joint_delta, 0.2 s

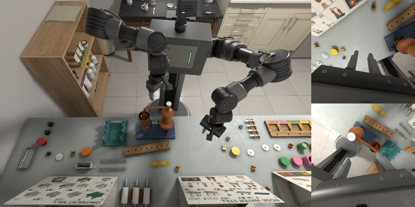R joints 135 15 -102 116 -70 39 139, 409 -86 411, 1 0 -100, 81 -58 1, 76. L joints 122 21 -126 100 -62 25 131, 540 199 271, 0 0 -100, -57 -82 0, 29. Torso joints 734. Base. Camera 911 -42 1090, -54 -6 -84, -12 99 1

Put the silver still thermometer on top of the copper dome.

R523547487533498519481504 L500501499500500499499500 B500500500
